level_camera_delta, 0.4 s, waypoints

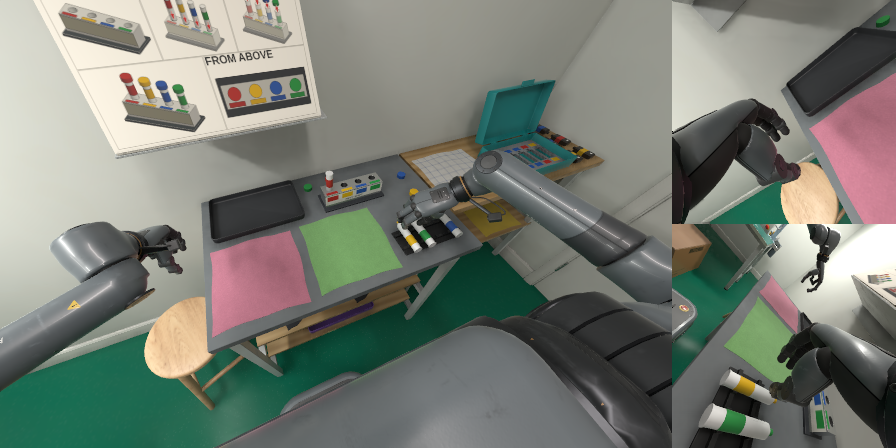R 216 508 415, -19 96 22, -97 -14 -21, 32, tips 17 22 123, 26 71 124, 6 71 124, -13 40 67. L -383 490 290, 0 100 0, 38 0 -92, 48, tips 17 -15 124, 26 -79 125, 6 -79 124, -13 -40 67. Base. Head -22 51. Camera 1410, 0 78 63, 100 0 0

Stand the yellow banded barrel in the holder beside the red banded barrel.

R520518477517484490500t500499500i500499500m500500500r500500500 L500500500500500500501t500501500i500500500m500500500r500500500 B500500500
